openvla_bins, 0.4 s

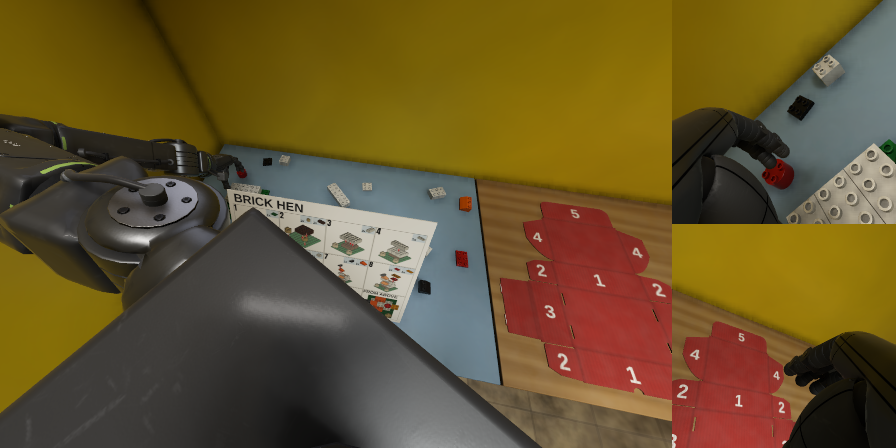R 519 80 213, 0 48 88, 65 -67 37, 81, tips 13 -10 103, 18 89 104, 3 90 105, -11 90 102, -24 88 86. L -313 -138 718, 2 48 88, -20 86 -47, 71, tips 13 3 105, 19 -81 105, 5 -81 105, -9 -34 55, -18 -33 50. Base. Head 40 61. Camera 1488, 0 -48 -88

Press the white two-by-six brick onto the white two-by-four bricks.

128 128 128 128 128 128 255 128 128 128 128 128 128 128 128 128 128 128 128 128 128 128 209 130 125 129 153 174 167 128 123 128 128 132 128 128 132 128 128 128 128 128 128 128 128 128 128 128 128
